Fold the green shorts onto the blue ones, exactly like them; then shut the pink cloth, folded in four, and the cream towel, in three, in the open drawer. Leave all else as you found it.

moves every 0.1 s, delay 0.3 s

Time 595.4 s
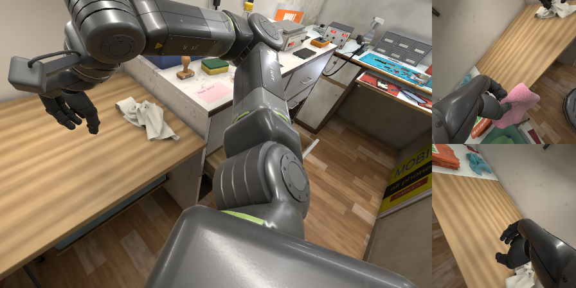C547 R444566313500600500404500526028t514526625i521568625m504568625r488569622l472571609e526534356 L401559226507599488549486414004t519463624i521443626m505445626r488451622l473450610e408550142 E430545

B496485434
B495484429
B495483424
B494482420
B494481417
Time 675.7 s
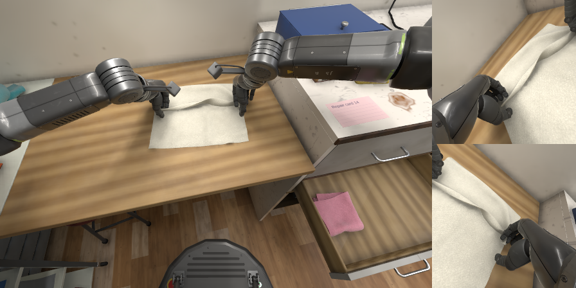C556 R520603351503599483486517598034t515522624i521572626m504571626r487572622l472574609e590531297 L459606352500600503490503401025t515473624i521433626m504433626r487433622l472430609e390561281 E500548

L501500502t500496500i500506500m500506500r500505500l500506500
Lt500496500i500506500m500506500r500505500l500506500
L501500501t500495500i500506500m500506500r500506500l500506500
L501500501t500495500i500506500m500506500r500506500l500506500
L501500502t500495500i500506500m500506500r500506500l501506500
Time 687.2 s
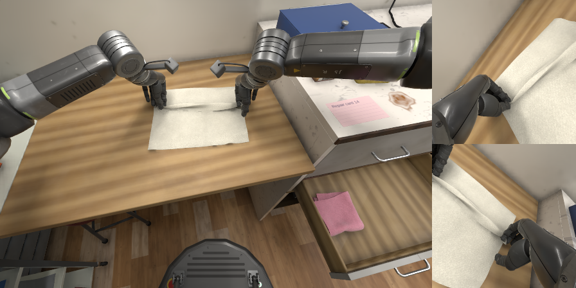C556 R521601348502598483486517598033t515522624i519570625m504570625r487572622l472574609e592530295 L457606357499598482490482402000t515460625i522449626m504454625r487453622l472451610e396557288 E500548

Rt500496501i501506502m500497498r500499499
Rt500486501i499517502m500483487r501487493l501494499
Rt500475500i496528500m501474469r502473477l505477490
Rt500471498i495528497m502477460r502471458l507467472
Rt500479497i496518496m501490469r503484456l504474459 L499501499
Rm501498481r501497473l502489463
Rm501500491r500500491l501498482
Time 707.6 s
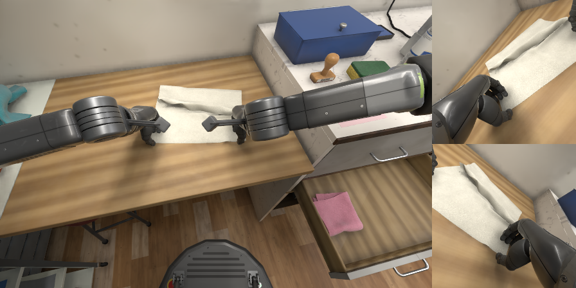C556 R518608329500600502491498600029t514525624i521569625m504569625r488570622l472572609e594533296 L456608328500600502492502400030t515476624i521431625m504431625r488430622l472428609e380562272 E500548

L500502499t500497500i500501500r500505500l500505500
Lt501492499i500504500m500502500r500506500l500506500
Lt501493499
Ri499500500 Lt501495499r500503500l500503500
Lm500502500r500503500l500503500
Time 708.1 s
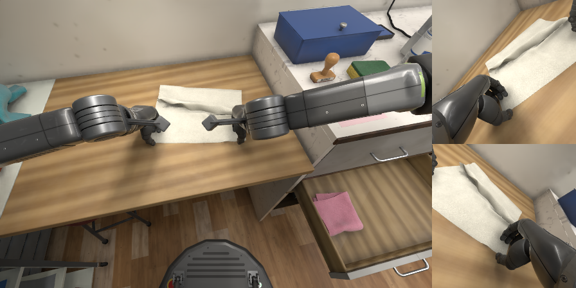C556 R518607328500600502491498600029t514525624i522569625m504569625r488570622l472572609e595532295 L456607327500600501491501400030t515475624i521431625m504431625r488433622l472431609e380561271 E500548

hold
Rt501502500i500497500m500498500r500497500l500497500 Lt500497500i500502500m500502500
R501502500t501505500i500495500m500495500r500494500l500495500 L500502500t501484495i500509497m500505499r500501500l500501500
Ri500495500m500495500l500495500 Lt503469487i499518494m500509497r500501500l500501500
R501502502t501506500i500495500m500495500r500494500l501495500 L500502501t505464481i499521492m500512496r500502500l500502500
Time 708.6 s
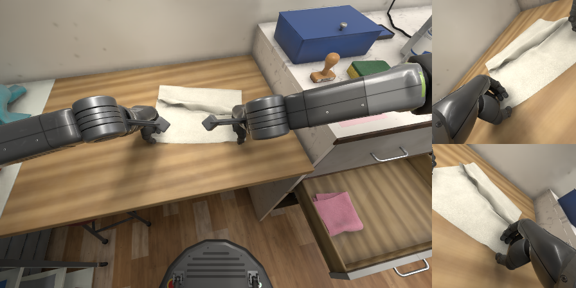C556 R518607328500600502491498600029t514525624i521569625m504569625r488570622l472572609e595532295 L456607328500600502492502400020t516470623i521435625m504434625r488438622l472436609e380561271 E500548

R500502502t501507500i500495500m500495500r500494500l501494500 L501501501t504474485i499516493r500502500l500502500
R500501502t500507500i500495500m500495500r500494500l500494500 L500501502t504473484i500518493m500507498r500503500l500503500
R500502502t500508499i500495500m500495500r500494500l500494500 L500502502t505473484i500520493m501507498r500504500l500504500
R501502503t500509499i500495500m500495500r500494500l500494500 L500502503t505472483i500520492
Rt500508499i500495500m500495500r500494500l500494500 Lt504471482i500522491m501507497r500504500l500504500
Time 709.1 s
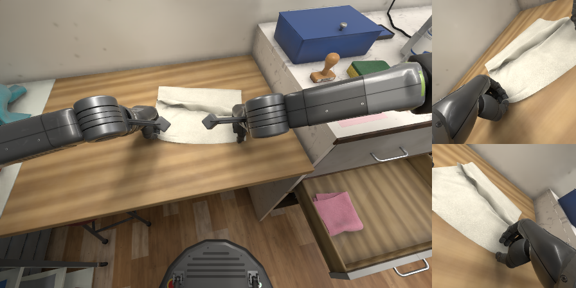C556 R518607329500600502491498600017t515528625i521560625m504560625r488560622l473562609e594532295 L456608328500600502491502400000t516455620i520442623m504444622r488441622l472439609e381562272 E500548

R501502502i500494500m500495500r500494499l500494500 L500502502t505470482i502522491
R500502502t500506500i500494500m500495500r500494499l500494500 L499502502m500507498
R500502502t500505500i500494499m500495500r500495500l500494500 L500503502i502523490r500501500l500501500
Rt501507500i500494499m500495500 L500503502t505469481i501524490m501508497r500502500l500502500
Rt501508499m500495499 L501502501t504468481m501507497
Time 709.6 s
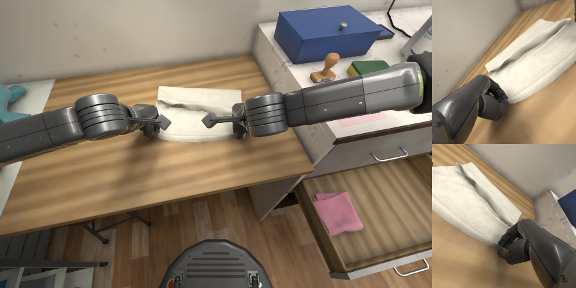C556 R518607330500600502491498600002t514536625i521553626m504553625r488550621l472553610e594532295 L456608330500600502491502400000t516455620i519442624m504446623r488446622l472444609e381562272 E500548

Rt503522492i499488495m500495497 Lr500502500
R501503500t505539481i498479490m501490494 Lt504468480i499525489m500507497l501501500
R501502500t508550470i497473486m502486492 Lr500502500l500502500
Ri497474486 Li499526488m501508496
R501502500m502485492 Lt504467479
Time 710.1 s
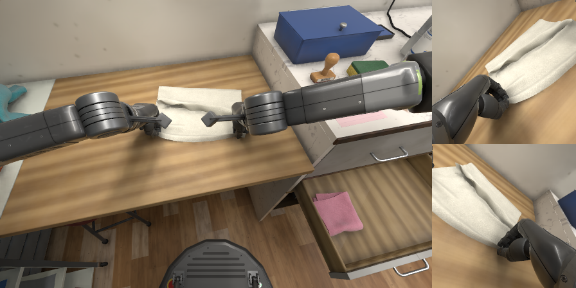C556 R517607331500600502491498600000t514536626i521550625m504552626r488547622l472549610e594532295 L456607330500600502491502400000t517454621i520442625m504449623r488448622l472446609e381562272 E500548

Lr500501500
hold
Li498526488
hold
Ll501501500
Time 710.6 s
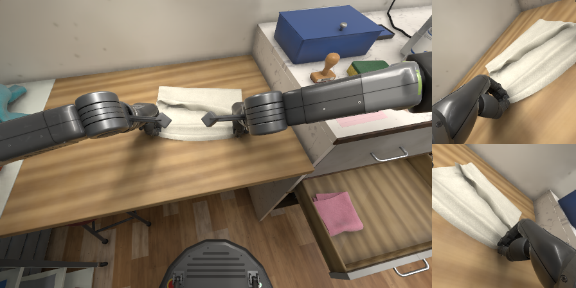C556 R517607331500600502491498600000t515540625i522550626m504548625r488547622l472549610e594532295 L456607330500600502491502400000t518454621i521443625m505450623r488450622l472448609e381562272 E500548

hold
R501501498 Lm500508496
R501500497 L500501498499500500500
R501499494499500500500 L499498497498500500500
R502497490 L499495496t504466478i498527487r500501500
R502494489498500500500 L499491497498500501500
R502490490498500500500 L500486498497500501500
R502487495497501500500 L500484501496500501500i498528487
R502486500496500500500 L500484504496500500500
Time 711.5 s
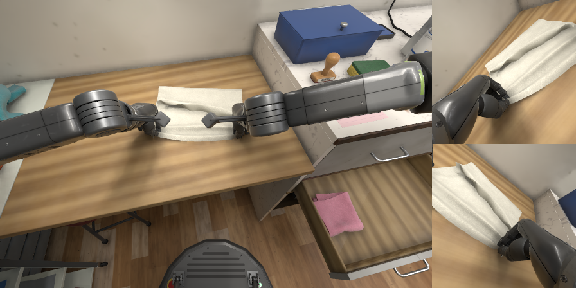C556 R518607328500600501491499600000t515540625i522551626m504548625r488547622l472549610e595531294 L456607329500600500491500400000t518453621i521442626m504451623r488451622l473449609e381561271 E500548

R501485504495500500500 L500485506496500500500l500501500
R501484506495500500500 L500486507496500500500
R501485506496500499500i496472485 L500486508496500501500
R501486507496500499500 L501487508496500501500
R500487508496500500500 L501487509496500501500
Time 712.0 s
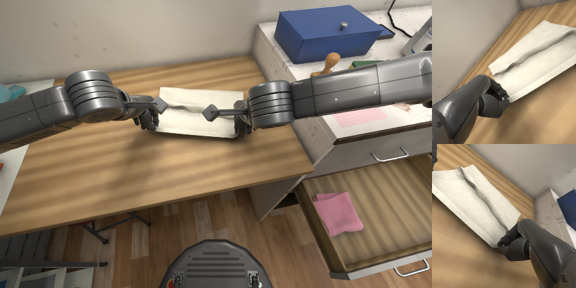C556 R518600328500600494491506599000t515540625i522551626m504548625r488547622l472549610e596527293 L455599331500600493491493401000t518453621i521442626m504451623r488451622l473450609e382558275 E500548

R500488510496500500500 L501488510496500500500
R500490511496500500500 L500489512497500500500
R500490512496500500500 L500489512497500500500
R500491512497500500500 L500491512497500500500
R501492511497500500500 L500492511497500500500
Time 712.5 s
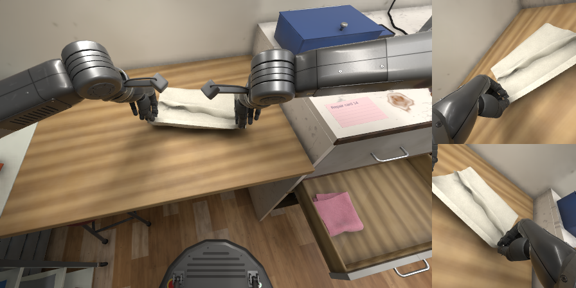C556 R518595332501599487492513599000t515540625i522551626m504548625r488547622l472549610e595525292 L455594335499599487492487401000t518452621i521442626m504452622r488451622l473450609e386555279 E500548

R501494508 L501494508
R501495506498500500500 L501495506499500501500m501506497
R500497503
L500498501
L500499500500500500500i498530486r500501500
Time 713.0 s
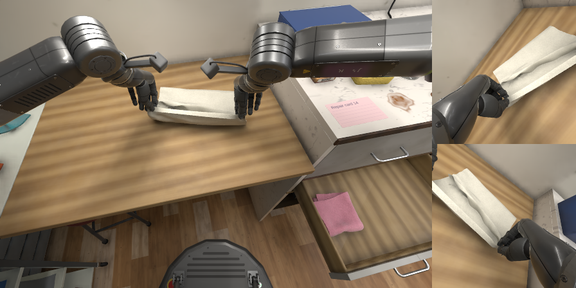C556 R518592336501599483492517598000t515540625i522551626m504548625r488547622l472549610e594524293 L456591340499598483491483402000t518451621i521441626m504452622r488451622l473450609e389553282 E500548

hold
L501499499
hold
hold
hold
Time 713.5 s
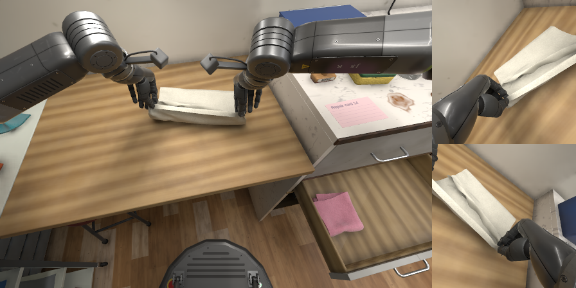C556 R518591337501598482492518598000t515540625i522551626m504549625r488547622l472549610e593524293 L455591341498598482492482402000t518450620i521441627m504453622r488452622l473450609e389553282 E500548

hold
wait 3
R501498501 L500498501
R501497503 L500497503499500500500
R500496506499501500500 L501496506498500500500
R500496509498501500500 L501496509498500500500
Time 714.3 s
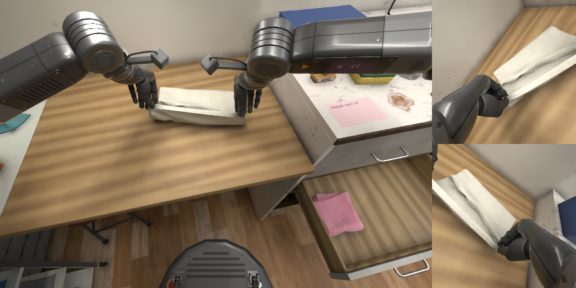C556 R518591337501598482492518598000t515540625i522551626m504549625r488547622l472549610e593524293 L455591341498598482492482402000t518450620i521441627m504454622r488452622l473450609e389553282 E500548

R500496512496501499500 L501496513497500500500
R501496515496501499500 L501496516497500500500
R501496516496501499500 L501496518496500500500
R501497517496501500500 L500497518497500501500
R501498516496501500500 L501497517496500501500
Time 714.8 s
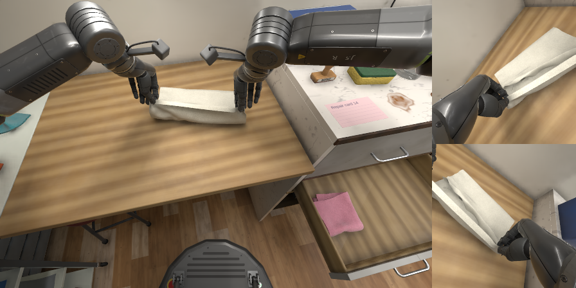C556 R518590343502597477493523597000t515540625i522551626m504549625r488547622l472549610e591524294 L456589347498597477492477403000t518450620i521441627m504454622r488452622l473450609e393553286 E500548

R501499516496501500500 L501498517497500500500e513494511
R501500516497501499500 L501499517496500500500
R501501516496500499500e486503506 L500501517496500500500
R501502516496500500500 L500502517496500501500
R501504516496500500500 L500504517496500501500
